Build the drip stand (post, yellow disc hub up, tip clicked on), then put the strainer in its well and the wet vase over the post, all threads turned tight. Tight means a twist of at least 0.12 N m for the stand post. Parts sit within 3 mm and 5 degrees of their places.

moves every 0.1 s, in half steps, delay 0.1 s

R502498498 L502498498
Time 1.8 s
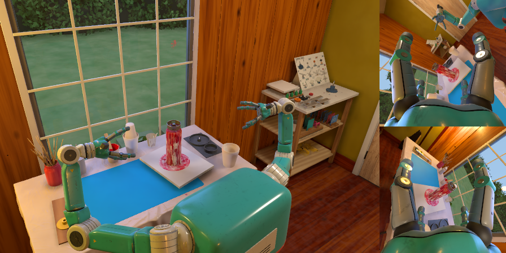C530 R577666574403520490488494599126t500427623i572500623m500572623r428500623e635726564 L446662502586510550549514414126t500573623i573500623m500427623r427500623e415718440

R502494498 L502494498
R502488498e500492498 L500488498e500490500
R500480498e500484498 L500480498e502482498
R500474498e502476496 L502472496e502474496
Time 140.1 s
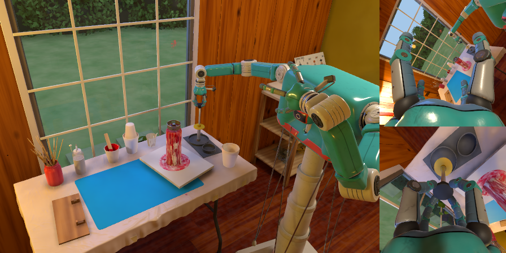C530 R529704684500600501421501439034t500476623i525500623m500523623r477500623e601642679 L576586464480510597597514519126t500573623i573500623m500427623r427500623e628639416

R502512500i490504497m496487495r510501496
R500508500i490504497m496487495r510501496
R502504500i490504496m496487495r510501496
Ri490504496m496487495r510501496
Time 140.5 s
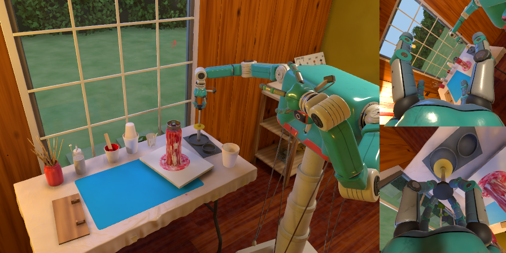C530 R530707684500600501421501439034t500476623i525500623m500523623r477500623e602644679 L576586463480510597597514519126t500573623i573500623m500427623r427500623e628639416

Ri490504496m496487495r510501496
Ri490504497m496487495r510501496
Ri490504497m496487495r510501496
R500500502i490504497m496487495r510501496
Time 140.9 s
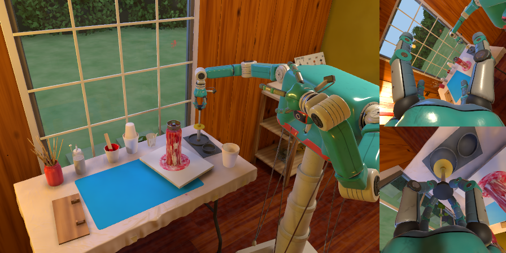C530 R530707684500600501421501439034t500476623i525500623m500523623r477500623e602644679 L576586463480510597597514519126t500573623i573500623m500427623r427500623e628639416

R500504502i490504497m496487495r510501496
R502508500i490504496m496487495r510501496
R502510500i490504496m496487495r510501496
R502512500t500508497i489504496m496487495r511501496
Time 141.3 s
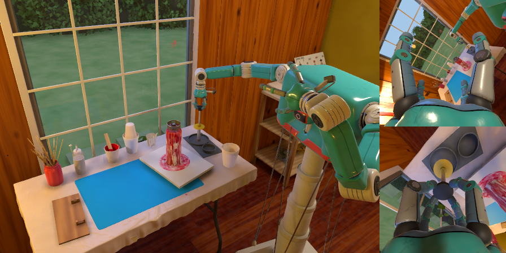C530 R530708684500600501421501439034t500476623i525500623m500523623r478500623e602644679 L576586463480510597597514519126t500573623i573500623m500427623r427500623e628639416

R502518500500500500500t500510496i488504496m496485494r512501495
R502520500t500511496i486504495m496485494r514501495
R502520502i485504495m496485494r513501495
Ri485504495m496485494r512501496
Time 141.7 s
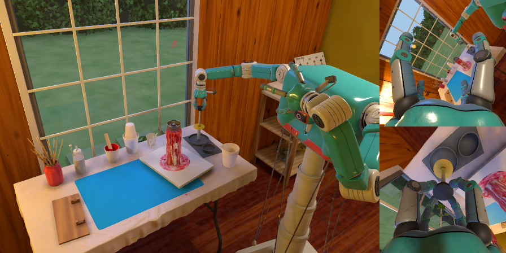C530 R530708684499600502421500439033t500476623i525500623m500523622r478500623e602645679 L577586463480510597597514519126t500573623i573500623m500427623r427500623e629639416

Ri483500494r514500494
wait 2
R502518500
R500514500
R500510502
R502504502
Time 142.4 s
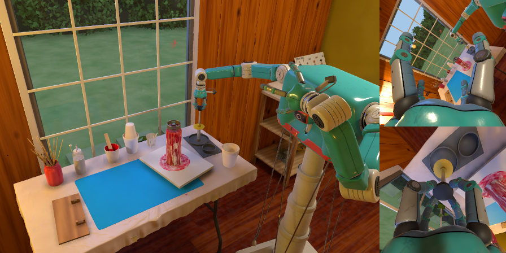C530 R530708684500600502421501439033t500476623i525500623m500523622r478500622e602645679 L577586463480510597597514519126t500573623i573500623m500427623r427500623e629639416

R502500502
R500496502
R500494500
R500492500
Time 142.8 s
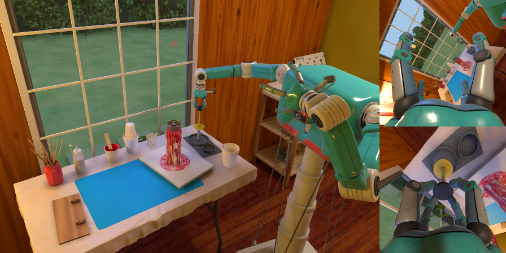C530 R530708684500600501421501439033t500477623i525500623m500523623r478500622e602645679 L576586463480510597597514519126t500573623i573500623m500427623r427500623e628639416

hold
R500492502
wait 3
R502494500t500508497i487500495m500488496r511500496
R502492500t500503499i496500499m500496499r504500499
R502476500t500499500i501500500m500501500r499500500
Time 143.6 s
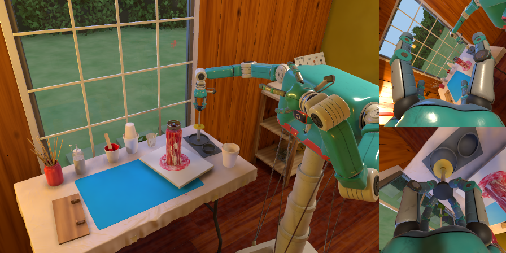C530 R530708684500600501421501439034t500476623i525500623m500524623r477500623e602644679 L576586464480510597597514519126t500573623i573500623m500427623r427500623e628639416

R502456498t500498500i502500500m500502500r498500500
R501438488500508502500t500496500i504500500m500504500r496500500
R499434472500520506500t500489500i511500500m500511500r488500500
R494444446495546516500t500482500i518500500m500519500r481500500
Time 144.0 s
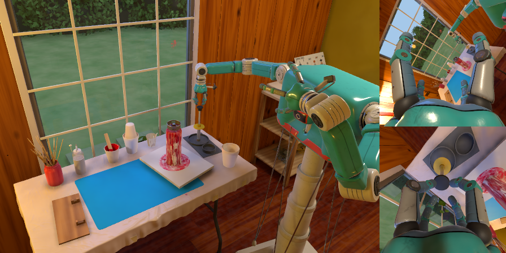C530 R529697682498600501418499443039t500474623i527500624m500526623r475500623e603640680 L576586463480510597597514519126t500573623i573500623m500427623r427500623e628639416

R490460421491572524500t500476500i524500499m500525500r475500500
R484468411487582527500t500473500i527500499m500528500r472500500
R478470413481584527500t500472500i528500500m500529500r470500500
R468472420475586527500t500482500i521500500m500521500r478500500e498520496
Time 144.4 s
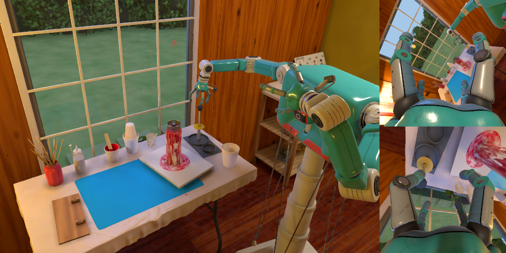C530 R526689665480598499402480492093t500446624i553500624m500553624r448500624e607638683 L576586463480510597597514519126t500573623i573500623m500427623r427500623e628639416

R457474428471584527500t500490499e486528489
R453478434467582525500t500496499m500505499e483542483
R449480440463580524500
R447484442459578524500
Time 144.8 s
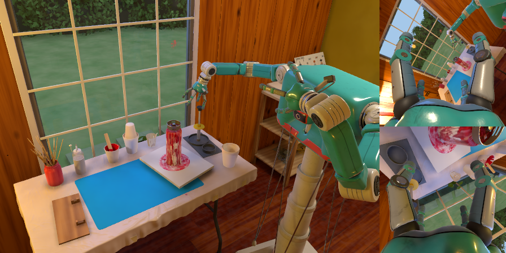C530 R516683649459591495424468556125t500431623i569500623m500569623r431500623e605644680 L576585463480510597597514519126t500573623i573500623m500427623r427500623e628639416

R447488442455574524500
R448492444451572524500
R452494444447570524500
R465498442441568523500
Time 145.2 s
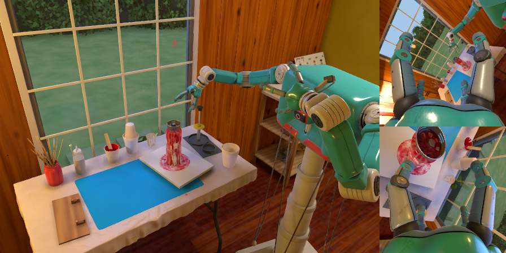C530 R503681636440580492472488595126t500430623i570500623m500570623r430500623e599658672 L576586463480510597597514519126t500573623i573500623m500427623r427500623e629639416

R479500441437564523500
R491502442435560521500
R499504442435556521500
R502504452445544518500
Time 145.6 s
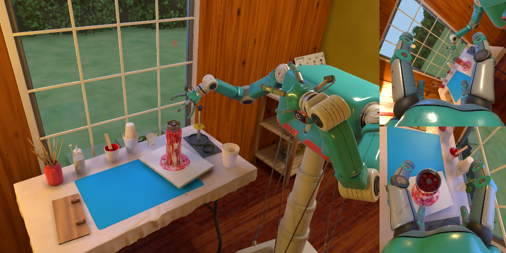C530 R498682623424564489516535592126t500430623i570500623m500570623r431500623e599677658 L576586464480510597597514519126t500573623i573500623m500427623r427500623e629639416

R504502464457532512500
R503500482476516507500
R502498496
hold
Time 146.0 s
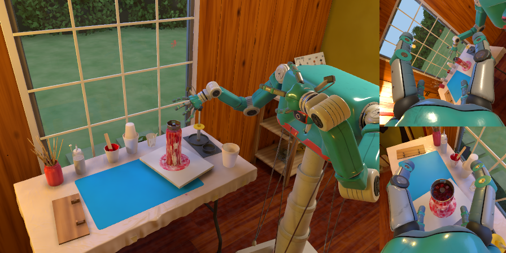C530 R499682616417554489529559575126t500430623i570500623m500570623r431500623e603689645 L576586463480510597597514519126t500573623i573500623m500427623r427500623e628639416

R502498500500500500500
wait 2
R486506497
R472514495
R460522492
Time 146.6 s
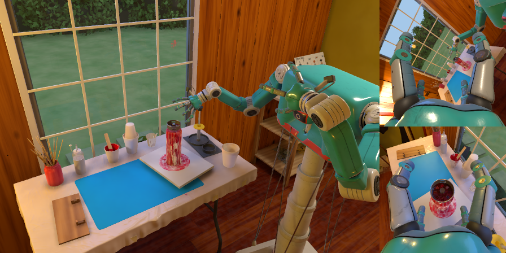C530 R497683616417555489529559575126t500430623i570500623m500570623r431500623e602689644 L576586464480510597597514519126t500573623i573500623m500427623r427500623e628639416

R454526492
R458526492e477494487
R468522495
R480516499
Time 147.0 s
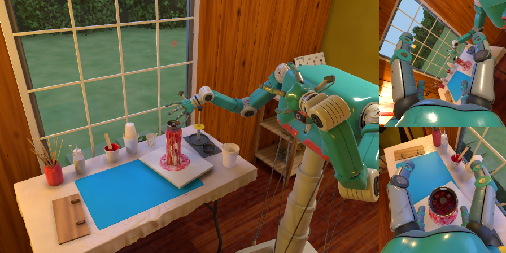C530 R488689614417555489529559575126t500430623i570500623m500570623r431500623e597688640 L576586463480510597597514519126t500573623i573500623m500427623r427500623e629639416

R488510499
R494504500
hold
hold
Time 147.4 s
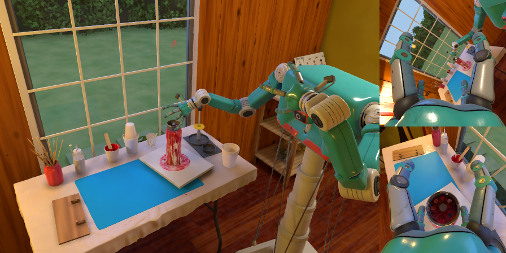C530 R484692614417555489529559575126t500430623i570500623m500570623r431500623e595687639 L576586463480510597597514519126t500573623i573500623m500427623r427500623e629639416

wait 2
Rt500506500i497500499m500496500r503500499
Rt500512500i489500499m500488500r511500499
Ri489500500r511500500
R502496500t500503501i496500501m500495501r504500501
Rt500504501i492500502m500492502r508500502
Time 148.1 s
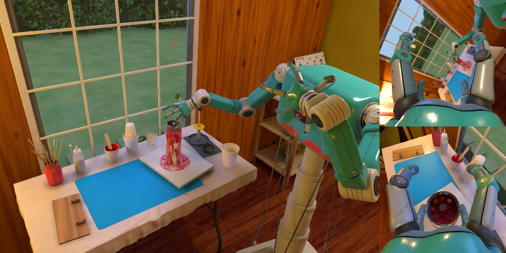C530 R484692614417555489529559575107t500440623i561500623m500561623r439500623e595688639 L576586463480510597597514519126t500573623i573500623m500427623r427500623e628639416

Rt500504501i493500502m500492502r508500502
Rt500506500i492500501m500491501r509500501
Rt500505500i494500500m500491500r509500500
Rr509500501
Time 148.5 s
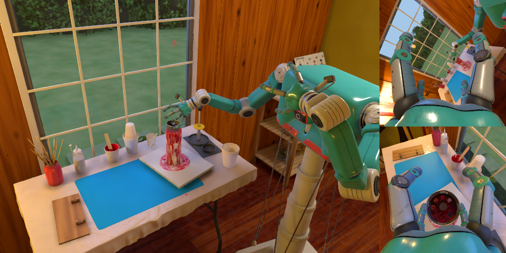C530 R484692614417555489529559575101t500444624i554500625m500559624r441500624e595688639 L576586463480510597597514519126t500573623i573500623m500427623r427500623e628639416

hold
Rt500495499i507500498m500500499r500500499
hold
hold
